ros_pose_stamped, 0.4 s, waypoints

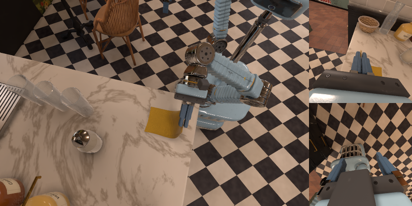R 425 -202 889, 0 0 -100, 0 -100 0, 94. L 217 531 1049, -2 88 -47, 100 4 3, 6. Camera 275 695 1581, 9 -36 -93, -97 -25 0
right_pose: {position: {x: 0.4245, y: -0.2025, z: 0.8892}, orientation: {x: 1.000, y: 0.000, z: -0.001, w: 0.000}}
right_gripper: {position: 0.0940}
left_pose: {position: {x: 0.2168, y: 0.5311, z: 1.0486}, orientation: {x: -0.589, y: -0.623, z: -0.366, w: 0.361}}
left_gripper: {position: 0.0062}

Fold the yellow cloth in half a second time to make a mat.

right_pose: {position: {x: 0.4246, y: -0.2024, z: 0.8893}, orientation: {x: 1.000, y: 0.000, z: -0.001, w: 0.000}}
left_pose: {position: {x: 0.2614, y: 0.5336, z: 1.0512}, orientation: {x: -0.640, y: -0.563, z: -0.268, w: 0.448}}
left_gripper: {position: 0.0003}
